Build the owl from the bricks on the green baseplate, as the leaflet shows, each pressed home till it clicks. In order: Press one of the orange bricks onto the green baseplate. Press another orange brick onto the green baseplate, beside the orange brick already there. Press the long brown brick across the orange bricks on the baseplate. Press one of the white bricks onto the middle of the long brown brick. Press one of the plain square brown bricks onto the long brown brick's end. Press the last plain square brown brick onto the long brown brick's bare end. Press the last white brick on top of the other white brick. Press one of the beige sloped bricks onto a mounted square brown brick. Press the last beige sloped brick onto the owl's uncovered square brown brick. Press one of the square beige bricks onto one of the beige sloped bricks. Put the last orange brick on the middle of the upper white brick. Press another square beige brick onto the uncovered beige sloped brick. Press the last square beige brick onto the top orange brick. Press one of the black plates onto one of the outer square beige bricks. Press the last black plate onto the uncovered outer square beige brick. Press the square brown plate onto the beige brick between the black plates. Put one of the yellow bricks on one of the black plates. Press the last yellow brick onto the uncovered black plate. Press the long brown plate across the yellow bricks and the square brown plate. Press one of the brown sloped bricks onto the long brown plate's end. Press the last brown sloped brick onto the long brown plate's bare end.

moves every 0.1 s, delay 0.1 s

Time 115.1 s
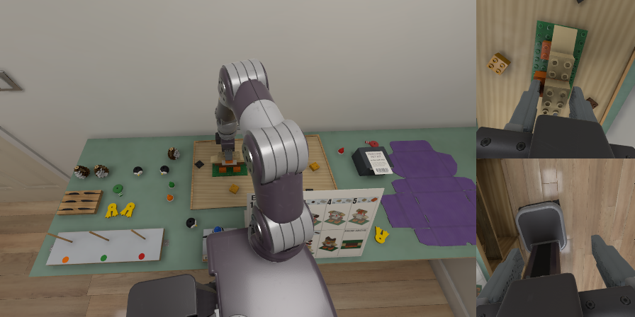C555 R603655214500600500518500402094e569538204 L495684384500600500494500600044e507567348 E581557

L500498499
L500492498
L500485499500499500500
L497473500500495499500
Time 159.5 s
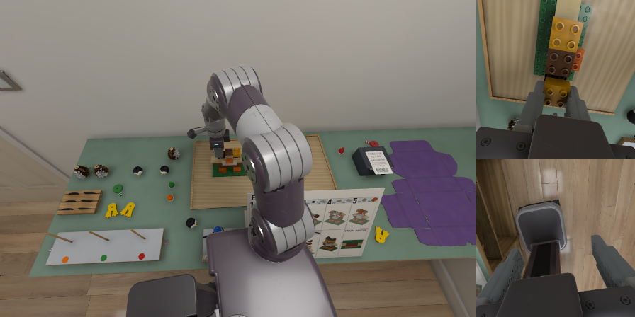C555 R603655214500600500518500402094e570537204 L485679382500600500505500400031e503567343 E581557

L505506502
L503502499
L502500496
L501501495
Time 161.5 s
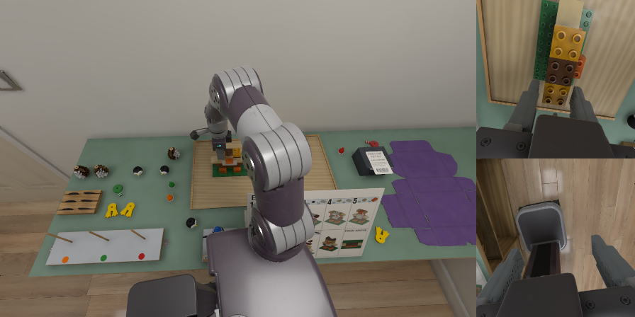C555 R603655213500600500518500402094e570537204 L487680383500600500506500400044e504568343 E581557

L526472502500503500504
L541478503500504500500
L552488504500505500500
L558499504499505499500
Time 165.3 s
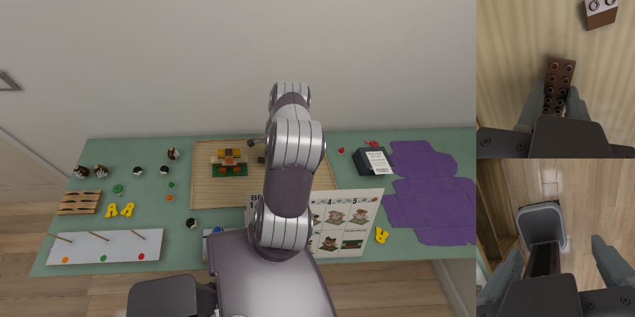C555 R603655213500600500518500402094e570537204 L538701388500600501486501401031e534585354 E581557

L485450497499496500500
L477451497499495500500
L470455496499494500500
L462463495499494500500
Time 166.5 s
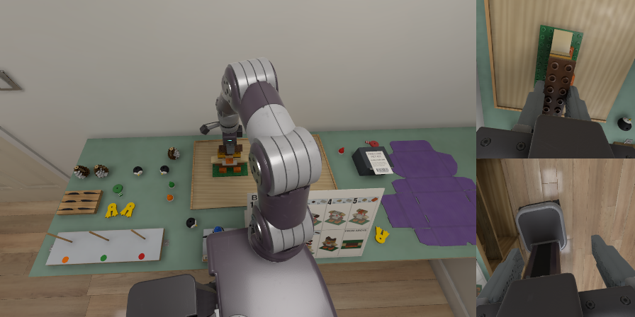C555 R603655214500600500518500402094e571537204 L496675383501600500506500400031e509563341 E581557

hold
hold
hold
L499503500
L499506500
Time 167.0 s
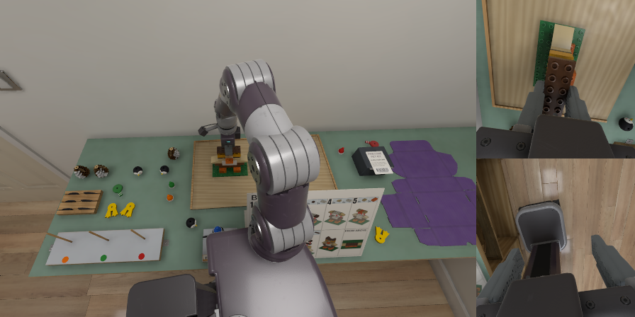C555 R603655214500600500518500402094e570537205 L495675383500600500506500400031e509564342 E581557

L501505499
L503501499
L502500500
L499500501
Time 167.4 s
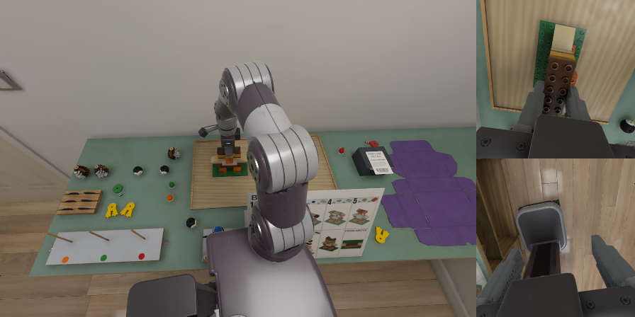C555 R603655214500600500518500402094e570537205 L495677383500600500506500400031e509565342 E581557

L499500499
L500500497
L501503497
L501506499
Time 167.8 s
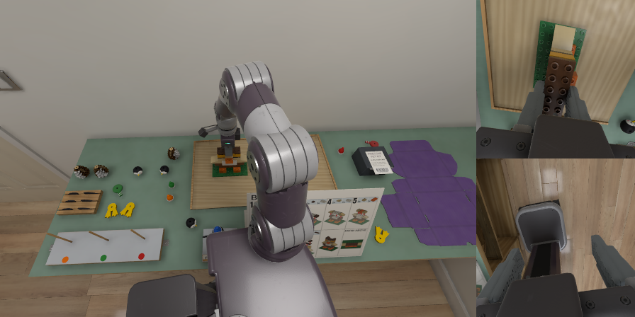C555 R603655214500600500518500402094e570537204 L495677383500600501506501400031e508565342 E581557

L500510499
L500512499
L500513499
hold
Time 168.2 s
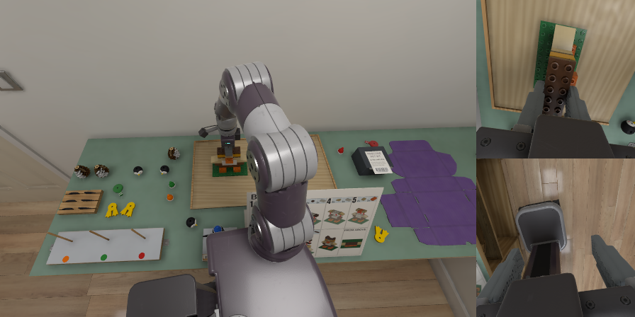C555 R603655214500600500518500402094e570537206 L494678385500600501506501400031e508566344 E581557

hold
L501506499
L500501499500500500500
L500500499
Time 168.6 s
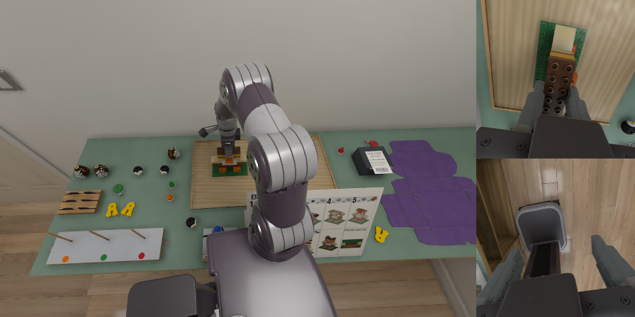C555 R603655214500600500518500402094e570537205 L495677384500600501506501400031e509565343 E581557

L500499499500500500513
hold
hold
hold
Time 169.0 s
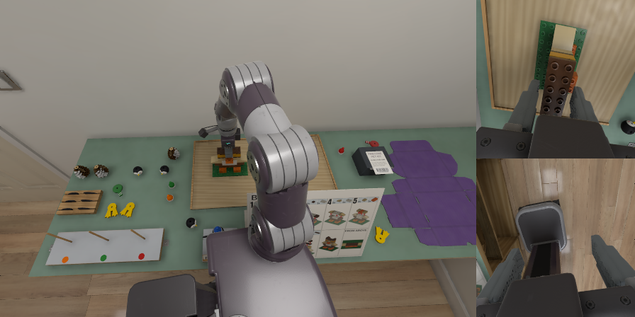C555 R603655214500600500518500402094e570537204 L495677383500600501506501400044e509565342 E581557

hold
L501494499
L501490499499500500500
L500489498
L499491498
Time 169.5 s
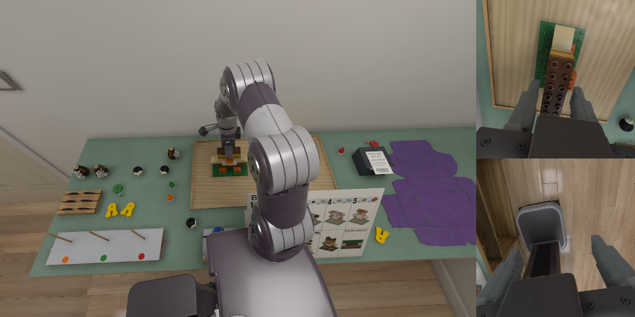C555 R603655213500600500518500402094e570537204 L495675383500600500506500400044e509564342 E581557

L500494499
L500497499
hold
L500499499500500500460
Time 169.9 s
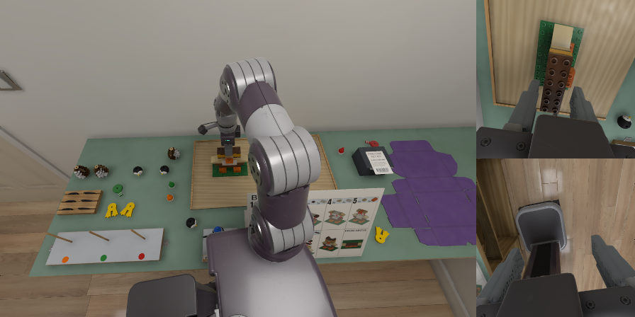C555 R603655214500600500518500402094e570537204 L495673383500600500506500400044e509562341 E581557

L500499499500500500460
L500499499500500500473
hold
L501500499
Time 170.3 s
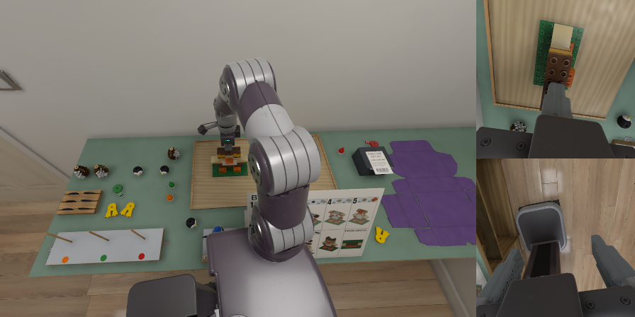C555 R603655214500600500518500402094e570537204 L495673383500600500506500400000e509562341 E581557

L501503499
L500506499
L500507499
L500507499
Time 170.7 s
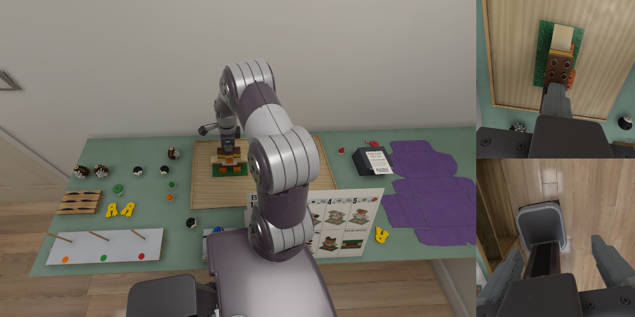C555 R603655214500600500518500402094e570537205 L495675383500600500506500400000e509563341 E581557

L500510499
L500513499
L500515499
L500517499
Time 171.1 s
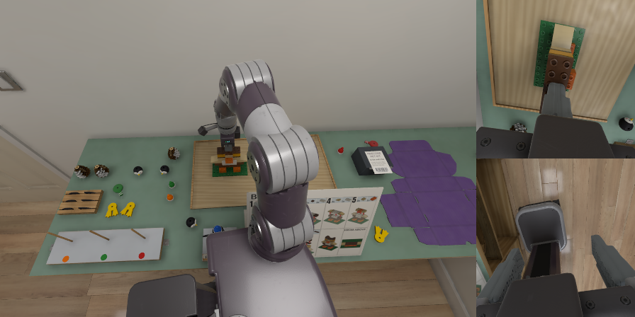C555 R603655214500600500518500402094e570537206 L494676384500600501506501400000e508564344 E581557

L500515499
hold
hold
L500508499
L500500499
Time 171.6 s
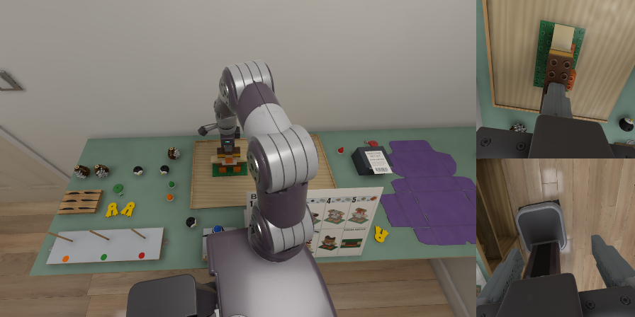C555 R603655214500600500518500402094e570537206 L494675384500600500506500400000e508564343 E581557

L500496499
L500492499
hold
hold
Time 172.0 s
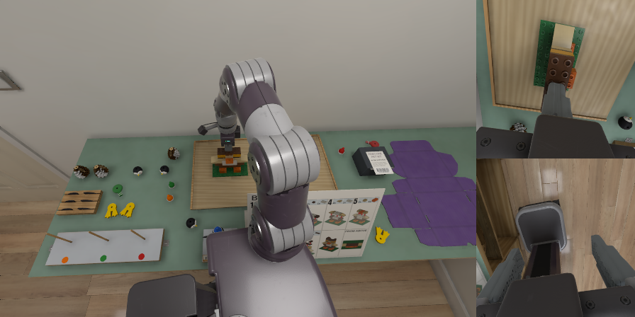C555 R603654213500600500518500402094e570537204 L495674383500600500506500400000e509563341 E581557

hold
L500499500
hold
hold
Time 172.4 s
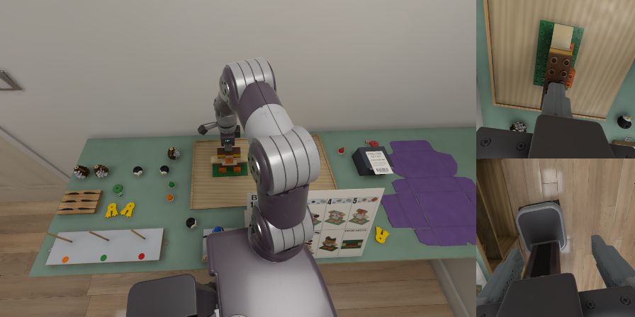C555 R603655214500600500518500402094e570537204 L495673383500600500506500400000e509562341 E581557

L501492498
L503486498500501500500
L511487495500504500500
L523492491500508500540
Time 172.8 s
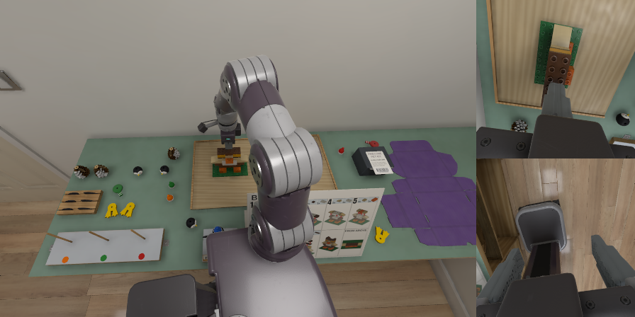C555 R603655213500600500518500402094e570537204 L497669382500600500504500400000e511559339 E581557

L537500487500514500540
L547508484500520500540
L552515482500524500521
L553518481500526500500
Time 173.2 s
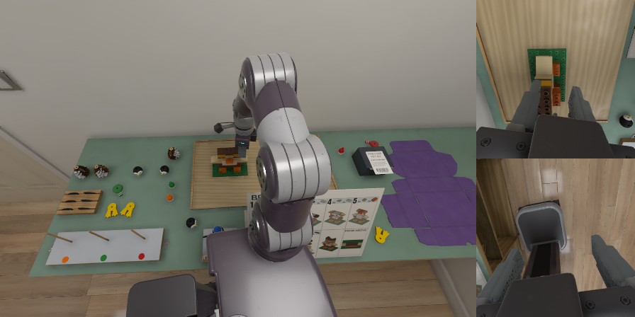C555 R603655214500600500518500402094e570537205 L515672376499600500477500403048e520557337 E581557

L552521481500527499500
L551522482500528499500
L550523482500529499500
L550525482500529499500
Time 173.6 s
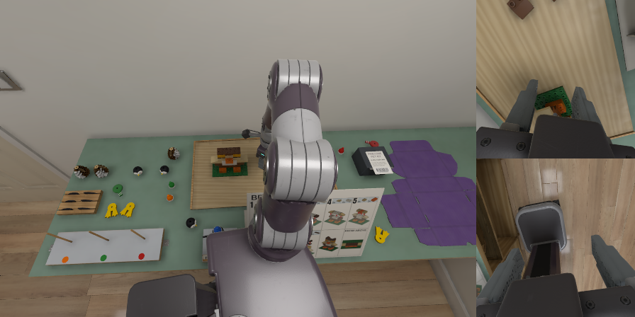C555 R603655214500600500518500402094e570537205 L534680370499600500445500417048e529560338 E581557

Re501500500 L550527482500528499500e532521501
L548528483500526499500
L544529484500522499500
L538529486500518499500
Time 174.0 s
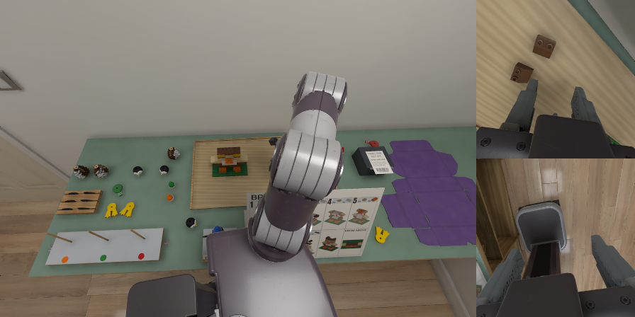C555 R603654214500600500518500402094e570537205 L556693363499600500415499447048e547571340 E581557

L526524490500513499500
L514517494500508499500
L505509497
hold
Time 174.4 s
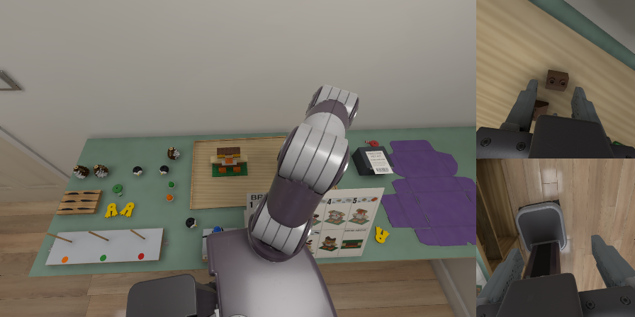C555 R603654214500600500518500402094e570537204 L564702360499600499409499459048e553578341 E581557

L500499499501500499500
hold
hold
L498507500
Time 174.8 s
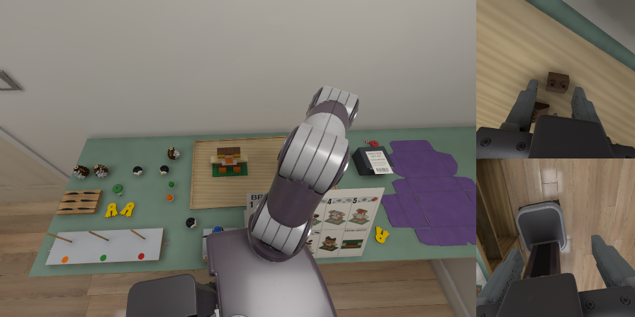C555 R603654214500600500518500402094e570537205 L564702360500600500409500459048e553578341 E581557

L497515500
L498516499
L499511499500500500496
L500506499
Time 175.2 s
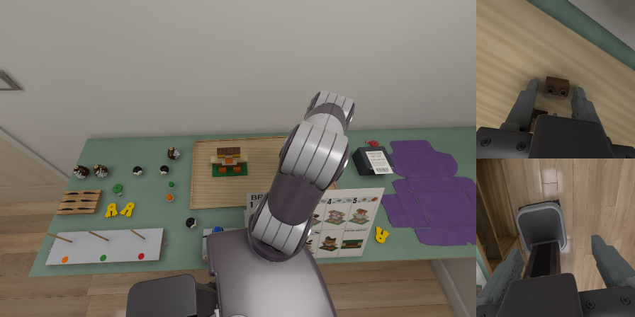C555 R603654214500600500518500402094e570537204 L563708360500600500409500459044e554583342 E581557

L500503499
hold
L499499499
L499499499500500500477
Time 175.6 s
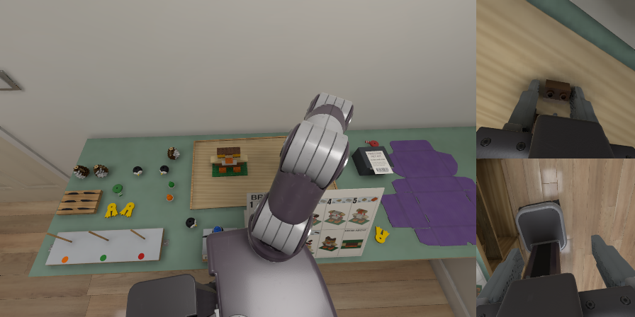C555 R603654214500600500518500402094e570537205 L563709360500600500409500459044e554584343 E581557

hold
hold
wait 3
L499492499500499500500
L496485500500498500500
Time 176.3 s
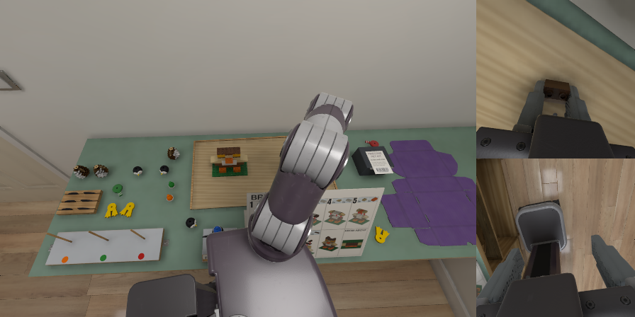C555 R603654214500600500518500402094e570537205 L563708360500600500409500459031e554583343 E581557

L487475505500493499500
L477468508500487500500
L468464512500482500500
L461464514500478500500
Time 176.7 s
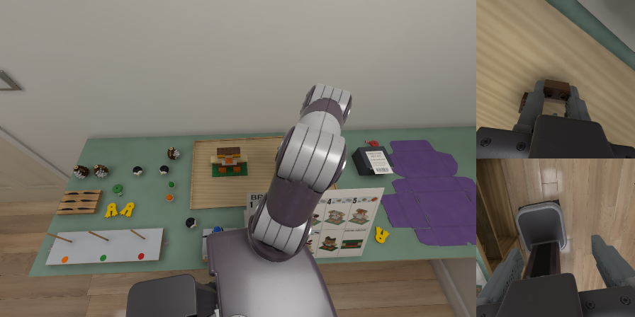C555 R603655214500600500518500402094e570537205 L558699362500600500413500450031e549576342 E581557

L459466515500475501500
L458467516500473501500
L456469516499472501500
L455470517499472501500
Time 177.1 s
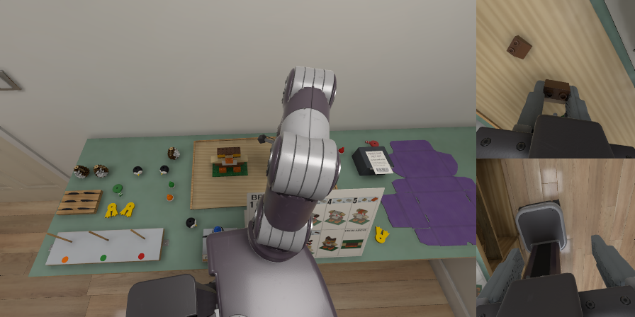C555 R603654214500600500518500402094e570537205 L540683369501600501440501420031e533562339 E581557

L454471517500472501500
L453473517500473501500
L452477518500474501500
L452481518500476501500
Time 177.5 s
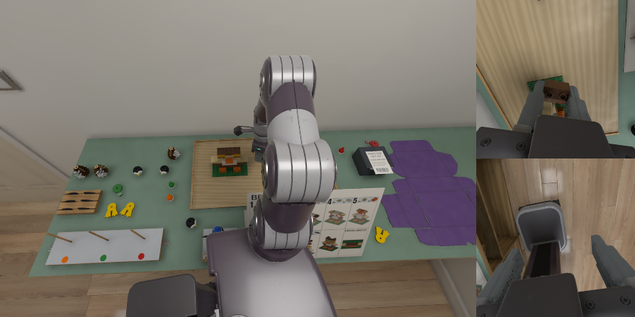C555 R603654214500600500518500402094e570537205 L521672377501600500476500403031e522557337 E581557

L457491516500480501500
L464501513500485501500
L477508508500490501500
L489511504500494500500
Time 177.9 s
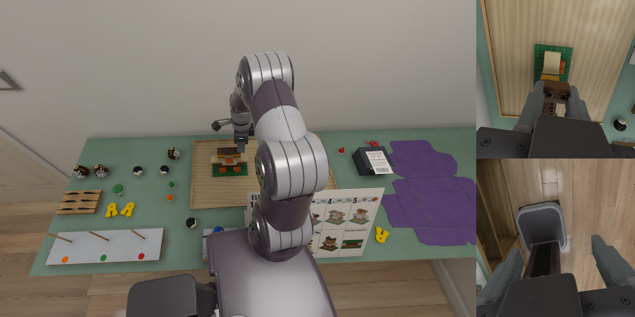C555 R603654214500600500518500402094e570537205 L506669382500600500501500400031e515558339 E581557

L497508501501497500500
hold
hold
hold
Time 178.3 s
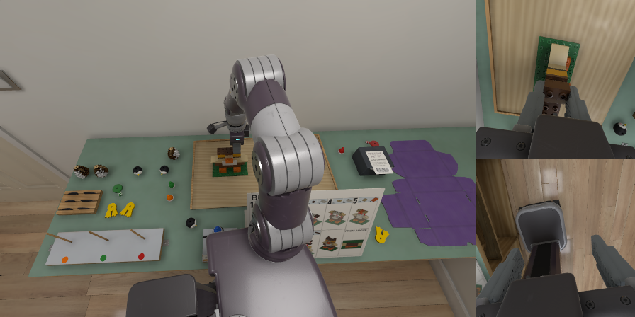C555 R603654213500600500518500402094e570537204 L503672383500600500506500400031e513561341 E581557

L499503500
L499506500
L501505499
L504502499
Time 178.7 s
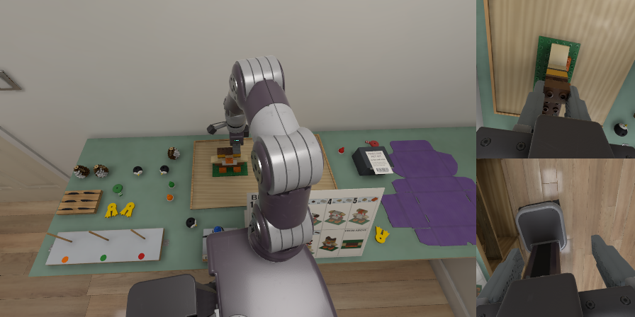C555 R603654214500600500518500402094e570537204 L503674384500600500506500400031e513562342 E581557

L502500500
L498500501
L499499499
L500499496
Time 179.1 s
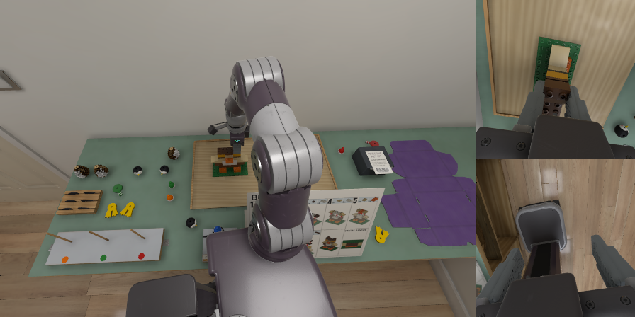C555 R603654214500600500518500402094e570537205 L503674384500600500506500400031e513562342 E581557

L501502497
L500505499
L500507499
L500508499
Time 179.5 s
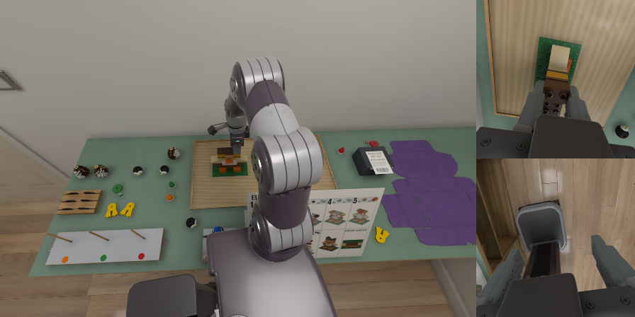C555 R603654214500600500518500402094e570537205 L503675384500600501506501400031e513562342 E581557

L500507498
hold
hold
L500503499
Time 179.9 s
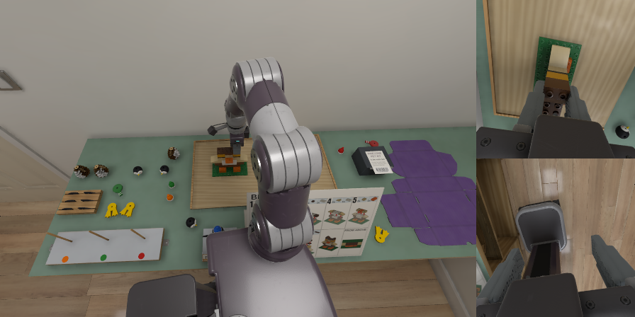C555 R603655214500600500518500402094e570537205 L503675384500600501506501400031e513563343 E581557

L500500500500500500513
hold
hold
L501498499
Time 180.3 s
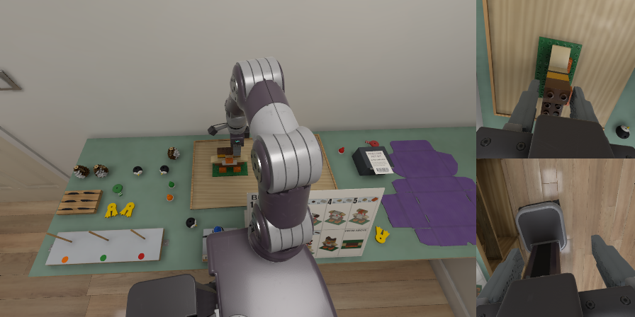C555 R603654214500600500518500402094e570537204 L503675384500600501506501400044e513563342 E581557

L501497498
L500492498
L501486499
L509481498499499500500
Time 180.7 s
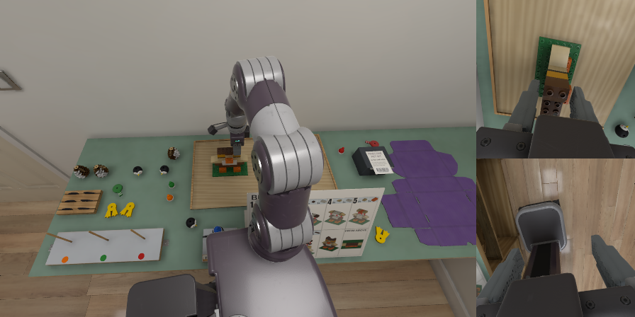C555 R603654213500600500518500402094e570537204 L503673384500600501506501400044e513562342 E581557

L519480497499498500504
L534487495500497499500
L546497493500495499500
L551506492500494500500
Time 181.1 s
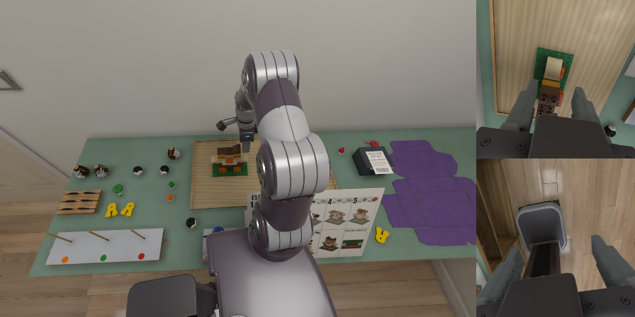C555 R603654214500600500518500402094e570537205 L516667382500600500511501401048e521556338 E581557

L552513492499494500500
L552518492500494499500
L550521492500494499500
Re501500500 L549524492500494499500e527519505
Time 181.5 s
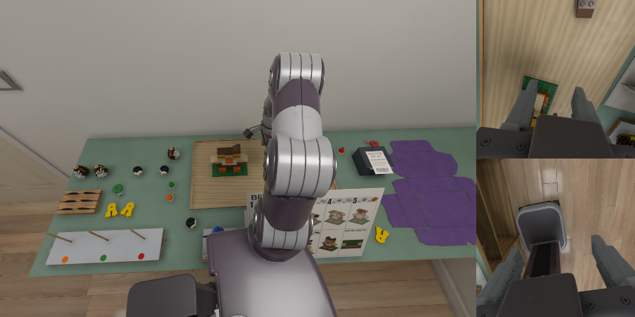C555 R603654214500600500518500402094e570537204 L535673380499600500519500402048e530558340 E581557

L547526493500494499500
L545531493500493499500
L540535493500494498500
L531539494500495498500
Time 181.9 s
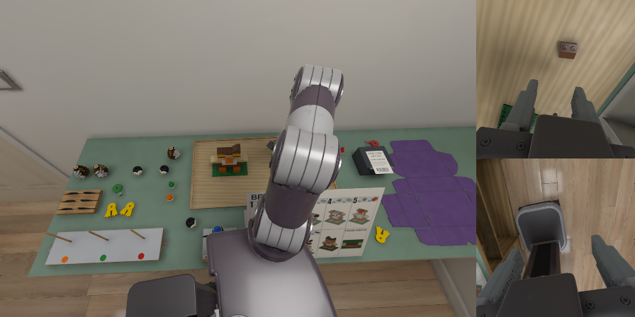C555 R603654214500600500518500402094e570536205 L554685378499600500528500404048e542567343 E581557

L521539496501496499500
L510530498501497499500
L502519499
L500509499
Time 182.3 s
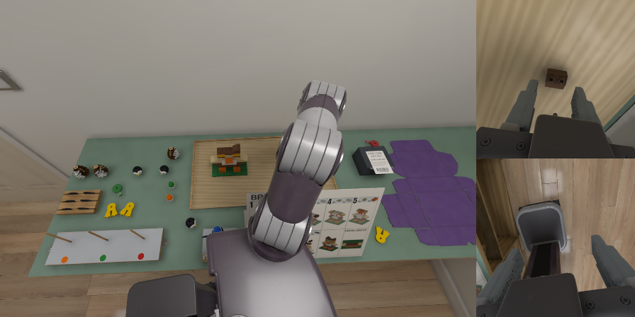C555 R603654213500600500518500402094e570536204 L562700376500600500533500406048e549579347 E581557

hold
hold
hold
L499507500
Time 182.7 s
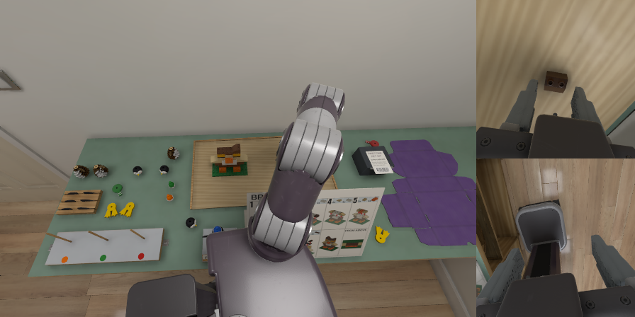C555 R603654214500600500518500402094e570536205 L562701376500600500533500406048e550581348 E581557

L499514499
L499515499
L499512499500500500496
L499507499
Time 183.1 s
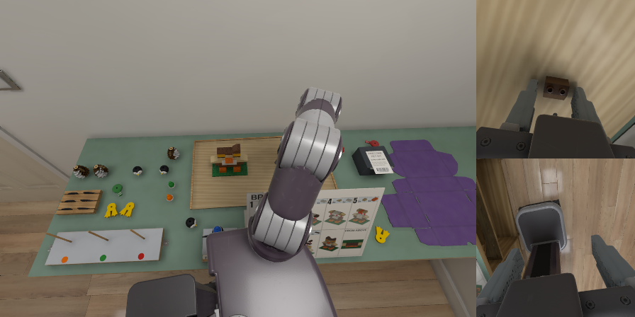C555 R603654214500600500518500402094e570536204 L562707376500600500533500406044e550586349 E581557

hold
L500499499
L500499499501500500477
hold
